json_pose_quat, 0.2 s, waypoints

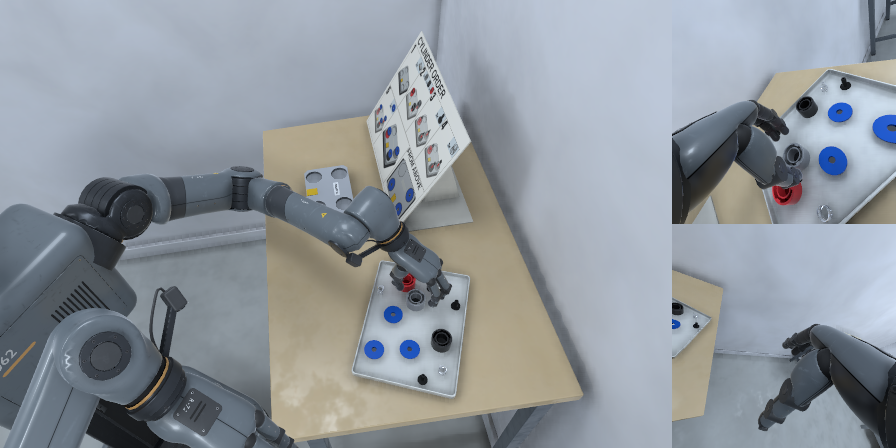R 505 -3 309, 0 0 -100, 100 0 0, 96, tips 17 -13 122, 29 106 123, 6 107 125, -18 107 121. L 582 416 53, 0 0 -100, -100 0 0, 56, tips 17 -10 124, 27 -83 125, 6 -83 125, -13 -40 67. Base. Camera 725 -72 915, -34 53 -78, 89 45 -9
{"right": {"position": [0.505, -0.003, 0.309], "rotation": [0.000, -0.707, -0.707, 0.000], "gripper": 0.096, "thumb": [0.017, -0.013, 0.122], "index": [0.029, 0.106, 0.123], "middle": [0.006, 0.107, 0.125], "ring": [-0.018, 0.107, 0.121]}, "left": {"position": [0.582, 0.416, 0.053], "rotation": [0.000, 0.707, -0.708, 0.000], "gripper": 0.056, "thumb": [0.017, -0.010, 0.124], "index": [0.027, -0.083, 0.125], "middle": [0.006, -0.083, 0.125], "ring": [-0.013, -0.040, 0.067]}, "base": [0.000, 0.000, 0.000]}

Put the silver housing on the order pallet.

{"left": {"position": [0.582, 0.414, 0.037], "rotation": [0.000, 0.707, -0.707, 0.000], "middle": [0.006, -0.084, 0.125]}}
